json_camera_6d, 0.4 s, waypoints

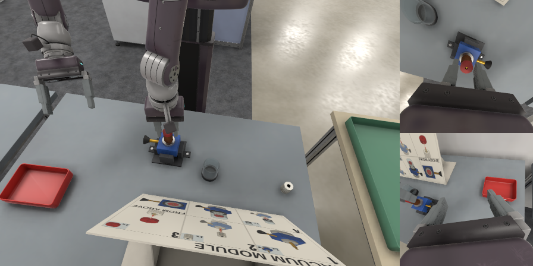R -342 -69 543, 17 98 6, -96 18 -20, 94. L -95 -6 609, -6 58 82, -100 1 -8, 37. Base. Camera 1449, 6 -57 -82
{"right": {"position": [-0.342, -0.069, 0.543], "rotation": [0.207, 0.026, -0.978, -0.963, 0.182, -0.199], "gripper": 0.094}, "left": {"position": [-0.095, -0.006, 0.609], "rotation": [0.060, 0.818, -0.572, -0.996, 0.015, -0.084], "gripper": 0.037}, "base": [0.000, 0.000, 0.000]}

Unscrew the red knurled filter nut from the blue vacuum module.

{"right": {"position": [-0.342, -0.069, 0.543], "rotation": [0.208, 0.026, -0.978, -0.963, 0.181, -0.200], "gripper": 0.094}, "left": {"position": [-0.095, -0.006, 0.609], "rotation": [0.040, 0.819, -0.572, -0.997, -0.004, -0.075], "gripper": 0.037}, "base": [0.000, 0.000, 0.000]}
